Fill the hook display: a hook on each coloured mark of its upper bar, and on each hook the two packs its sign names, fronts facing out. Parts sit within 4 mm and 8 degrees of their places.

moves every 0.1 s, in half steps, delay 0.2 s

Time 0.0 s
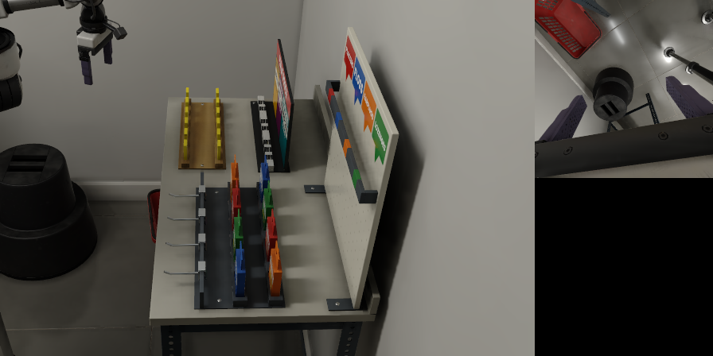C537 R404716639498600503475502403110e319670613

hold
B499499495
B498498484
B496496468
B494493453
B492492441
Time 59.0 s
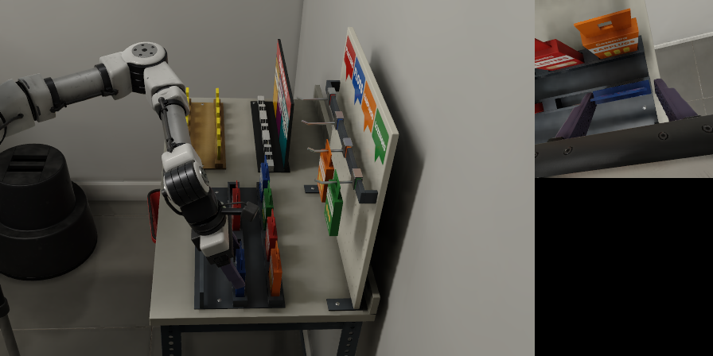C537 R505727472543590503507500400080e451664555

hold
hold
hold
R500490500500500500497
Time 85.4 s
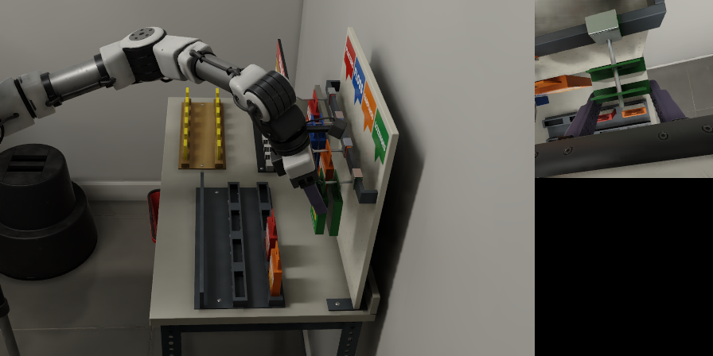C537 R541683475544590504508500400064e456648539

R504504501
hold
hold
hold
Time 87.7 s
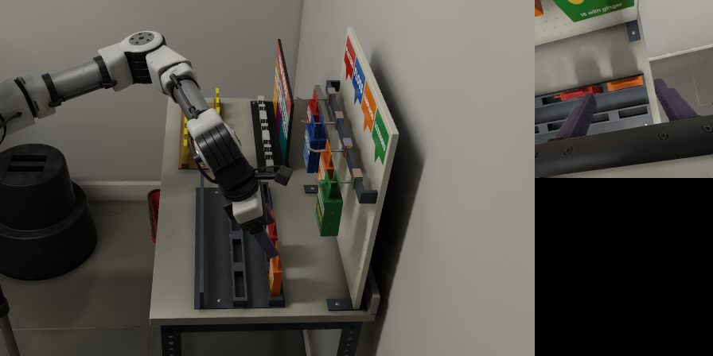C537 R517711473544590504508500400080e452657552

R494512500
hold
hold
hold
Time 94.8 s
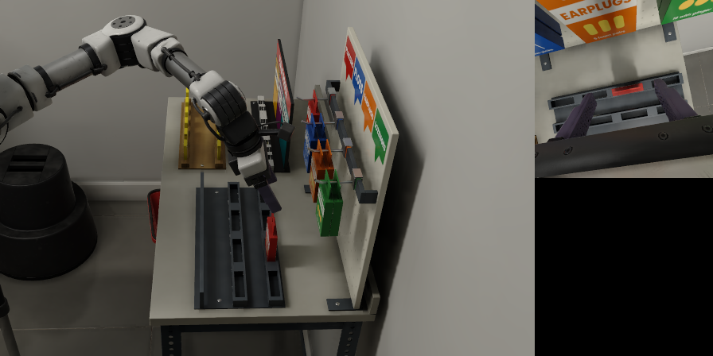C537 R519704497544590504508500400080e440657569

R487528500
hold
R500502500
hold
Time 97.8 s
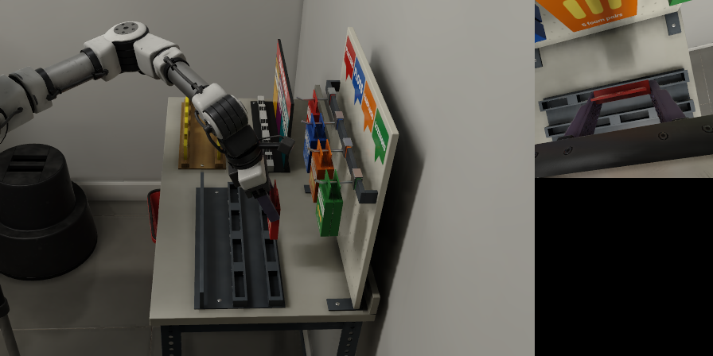C537 R521702498543590503507500400064e440654567

R511452585e462490534
R511466595e459498537
R510474597e460500535
R511474599e460500533
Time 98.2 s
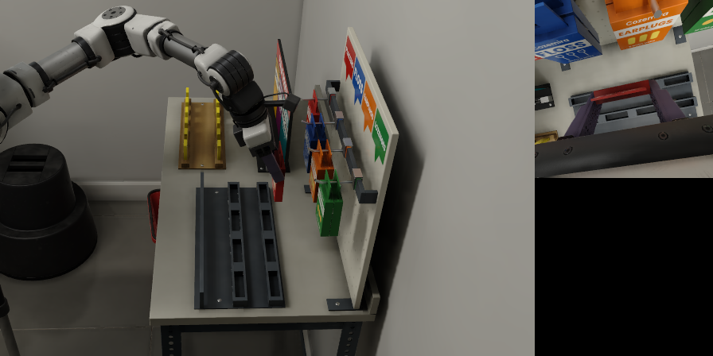C537 R523689513543590503507500400064e433651574

R510474597e464500527
R509476593e471498521
R509480585
R507484565
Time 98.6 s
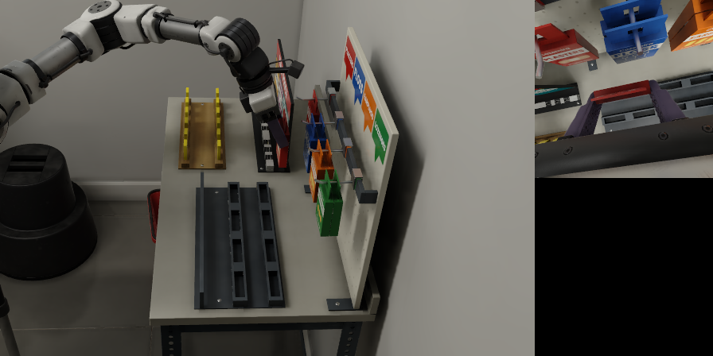C537 R525684534543590503507500400064e425651580

R504490543
R502494520
hold
R500500500
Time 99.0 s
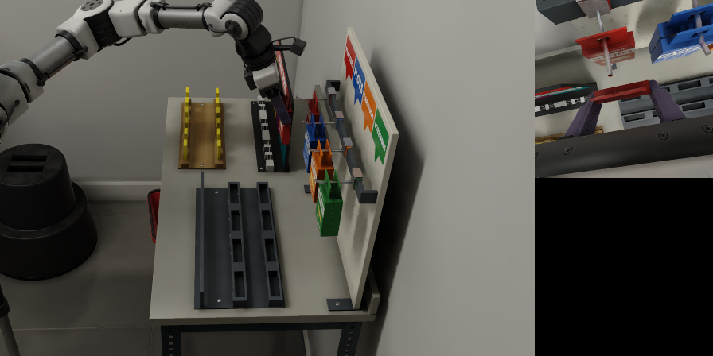C537 R526681546542590503507500400064e422652582

hold
R502500499
R508500500
R515500500
R521502500
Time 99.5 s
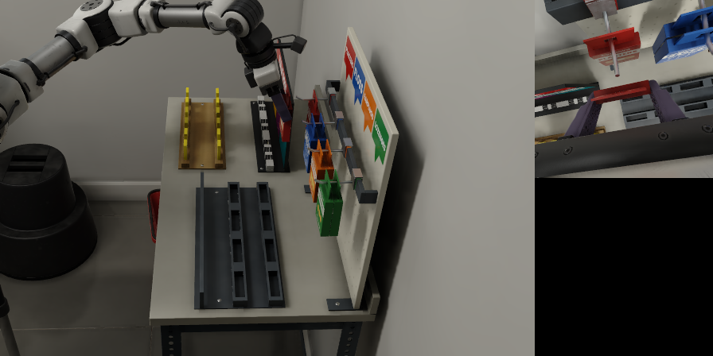C537 R526680546543590503507500400064e423652581

R523504501
R525508501
R528510502e517498487
R526508503
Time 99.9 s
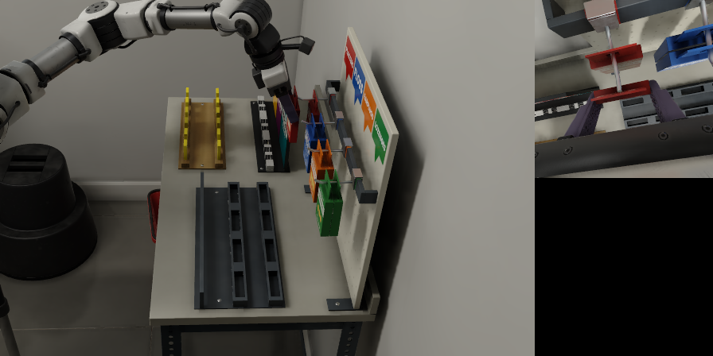C537 R532682546542591503507500400064e427652579

R523504501
R515504502
R508506500
R504504499
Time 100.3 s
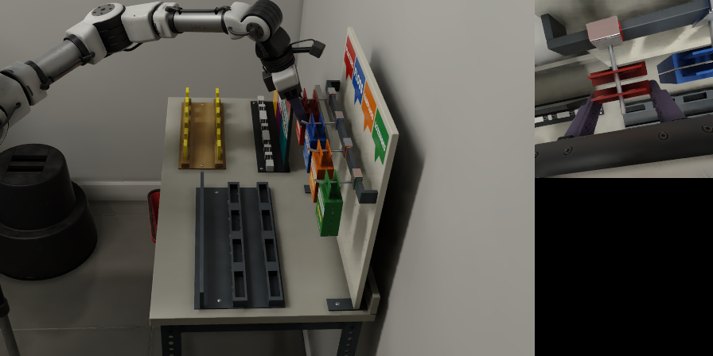C537 R536683547542591503507500400064e430652576

hold
hold
hold
R500500500500500500516
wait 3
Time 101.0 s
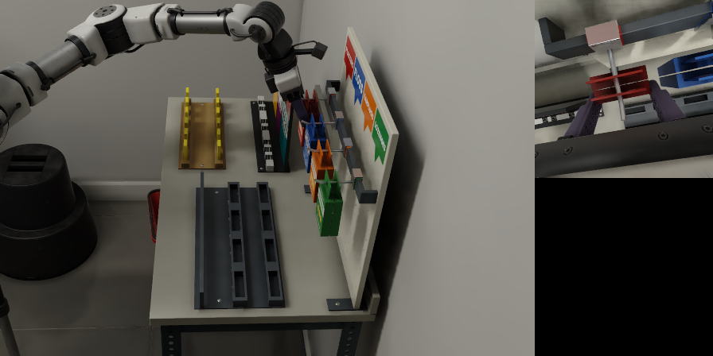C537 R537683547542590503507500400064e430653576

hold
hold
R487498500
R468494499
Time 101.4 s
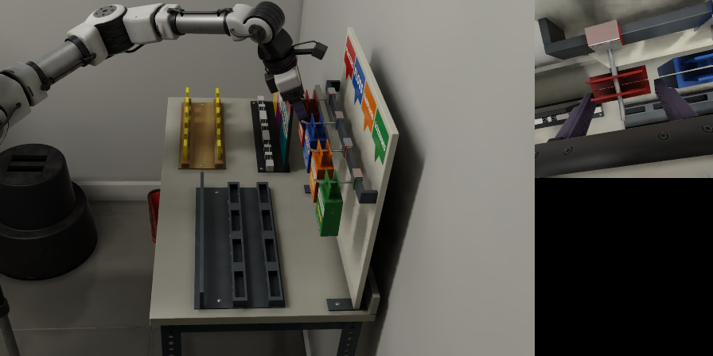C537 R537683547543590503507500400080e430653576

R445488498
R424486496e444486535
R412484493
R410482491500500500500
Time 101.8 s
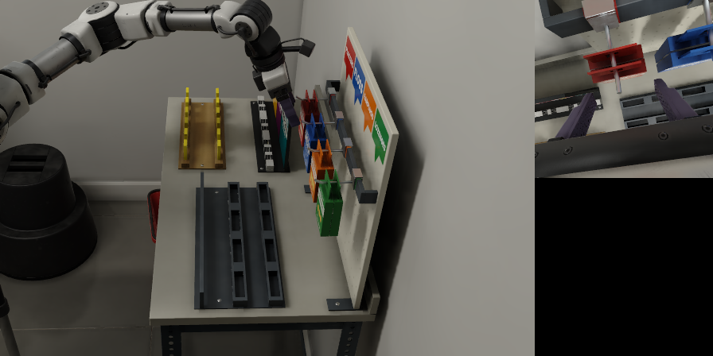C537 R526681546543590504507500400080e422651582

R421486494
R438490495
R463494496
R485498498
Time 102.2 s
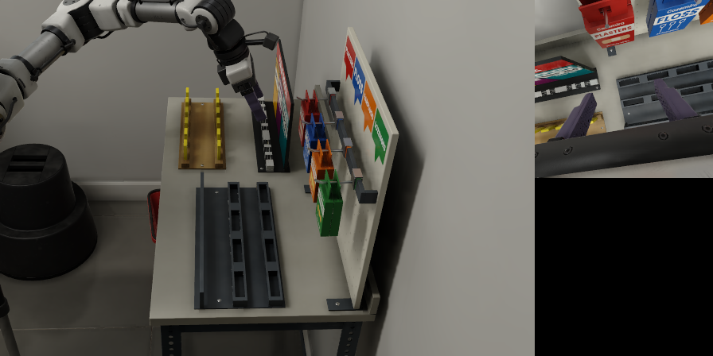C537 R508678545543590504508500400080e411651588

Re496490499
hold
hold
hold
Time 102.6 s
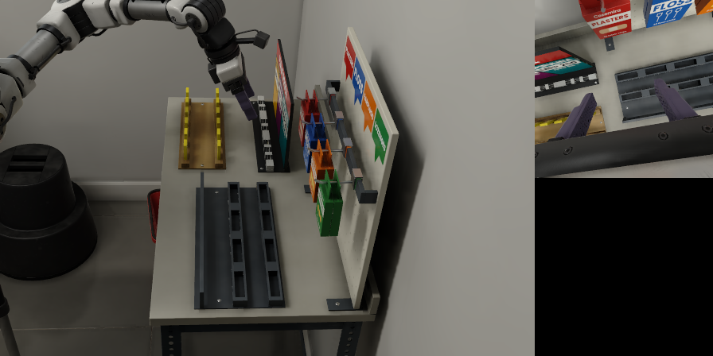C537 R507678544543590504507501400080e409649588

hold
hold
hold
hold
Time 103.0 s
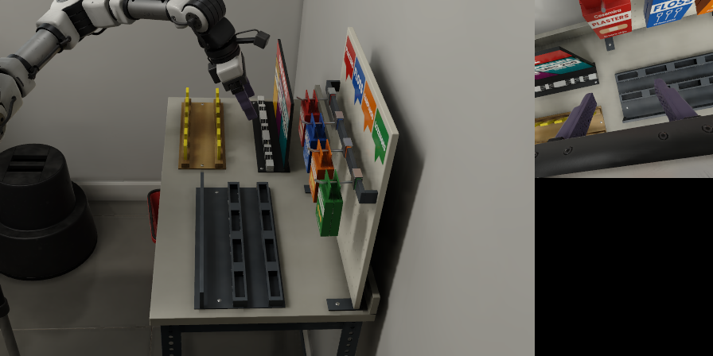C537 R507678544543590504507500400080e409649588

hold
hold
hold
hold
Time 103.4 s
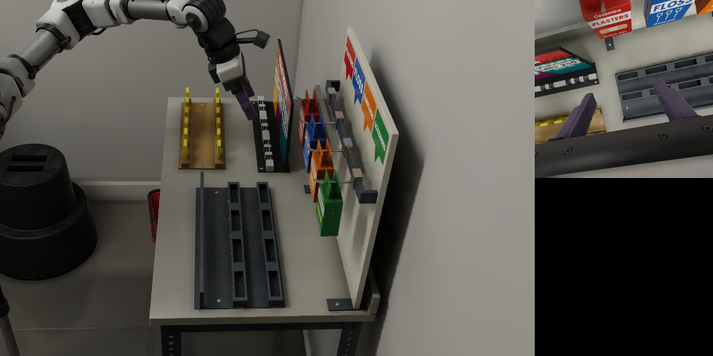C537 R507678544543590504507500400080e409650588

done
